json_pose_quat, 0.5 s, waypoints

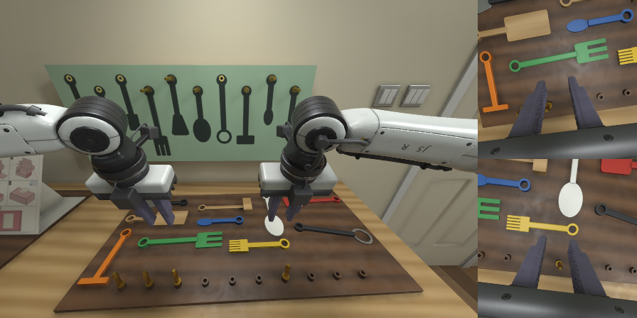R 450 -107 187, 29 0 -96, 0 -100 0, 34. L 441 184 187, 28 1 -96, 1 -100 -1, 34. Base. Head -1 27. Camera 162 -1 491, 89 -1 -45, -1 -100 0
{"right": {"position": [0.450, -0.107, 0.187], "rotation": [0.002, -0.989, -0.001, -0.148], "gripper": 0.034}, "left": {"position": [0.441, 0.184, 0.187], "rotation": [0.004, -0.990, -0.003, -0.140], "gripper": 0.034}, "base": [0.000, 0.000, 0.000], "head": [-0.012, 0.471]}

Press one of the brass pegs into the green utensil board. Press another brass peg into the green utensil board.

{"right": {"position": [0.390, -0.127, 0.100], "rotation": [-0.002, -1.000, -0.002, 0.000]}, "left": {"position": [0.379, 0.153, 0.101], "rotation": [0.000, -1.000, 0.001, 0.006]}}
